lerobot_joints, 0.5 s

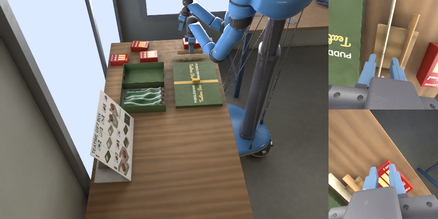R joints 12 8 113 0 -109 -1, 495 -305 142, 20 -5 -98, -20 -98 0, 24. L joints -49 18 89 0 -107 65, 386 -132 88, 0 0 -100, 29 -96 0, 31. Torso joints 740. Base. Camera 71 1575 1397, 20 -63 -75, -97 -26 -4
{"right_j1.pos": 12.1, "right_j2.pos": 7.8, "right_j3.pos": 113.0, "right_j4.pos": -0.1, "right_j5.pos": -108.7, "right_j6.pos": -0.6, "right_grip.pos": 26, "left_j1.pos": -48.7, "left_j2.pos": 18.2, "left_j3.pos": 89.2, "left_j4.pos": -0.2, "left_j5.pos": -107.2, "left_j6.pos": 65.3, "left_grip.pos": 33, "t1.pos": 740.3, "forward.pos": 0.0, "left.pos": 0.0, "turn_left.pos": 0.0}

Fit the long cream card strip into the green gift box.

{"right_j1.pos": 12.1, "right_j2.pos": 7.8, "right_j3.pos": 112.9, "right_j4.pos": -0.2, "right_j5.pos": -108.7, "right_j6.pos": -0.5, "right_grip.pos": 26, "left_j1.pos": -48.5, "left_j2.pos": 18.1, "left_j3.pos": 85.3, "left_j4.pos": 0.2, "left_j5.pos": -103.5, "left_j6.pos": 65.2, "left_grip.pos": 33, "t1.pos": 740.3, "forward.pos": 0.0, "left.pos": 0.1, "turn_left.pos": 0.0}
